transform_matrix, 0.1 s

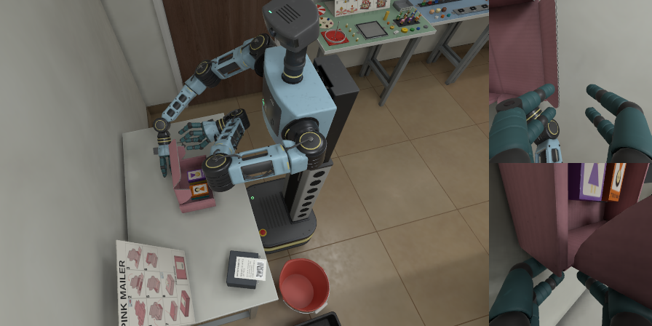R 556 -73 844, 10 74 -67, 0 67 74, 17, tips 19 -16 131, 19 17 131, -19 17 131, -19 -17 131. L 435 -44 1097, 97 0 -23, 23 0 97, 41, tips 18 28 131, 19 -29 131, -19 -29 131, -19 30 131. Base. Camera 375 667 2016, -12 -51 -85, -97 25 -1
right matrix: -0.995 -0.004 0.100 0.556 0.072 0.671 0.738 -0.073 -0.070 0.741 -0.667 0.844; gripper: 0.017; thumb: 0.019 -0.016 0.131; index: 0.019 0.017 0.131; middle: -0.019 0.017 0.131; ring: -0.019 -0.017 0.131
left matrix: -0.002 0.234 0.972 0.435 1.000 0.000 0.002 -0.044 0.001 0.972 -0.234 1.097; gripper: 0.041; thumb: 0.018 0.028 0.131; index: 0.019 -0.029 0.131; middle: -0.019 -0.029 0.131; ring: -0.019 0.030 0.131
base: 0.000 0.000 0.000

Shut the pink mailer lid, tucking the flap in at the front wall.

right matrix: -0.995 -0.004 0.100 0.556 0.072 0.671 0.738 -0.073 -0.070 0.741 -0.668 0.844
left matrix: -0.007 0.214 0.977 0.464 1.000 -0.001 0.007 -0.044 0.002 0.977 -0.214 1.118; thumb: 0.018 0.029 0.131; index: 0.019 -0.028 0.131; middle: -0.019 -0.028 0.131; ring: -0.019 0.029 0.131
